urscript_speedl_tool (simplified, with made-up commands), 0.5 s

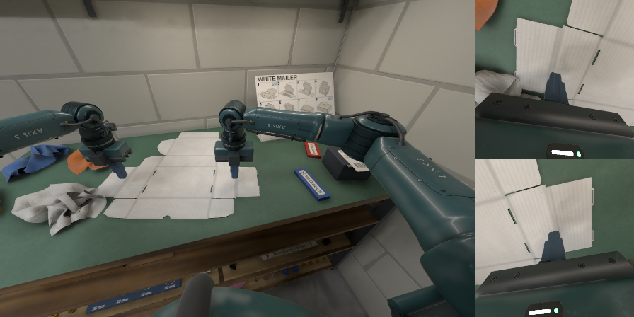R -10 364 391, 0 100 3, 100 0 1, 0. L -386 363 389, 0 100 4, 100 0 0, 0. Base. Camera 1245, 0 61 80, 100 0 0

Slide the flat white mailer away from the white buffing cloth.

right: speedl(in_tool([-0.005, -0.002, 0.060, 0.00, 0.00, 0.00]), a=5)
right: rq_move(255)
left: speedl(in_tool([-0.004, -0.002, 0.059, 0.00, 0.00, 0.00]), a=5)
left: rq_move(255)
set_base([0.000, 0.000, 0.000])
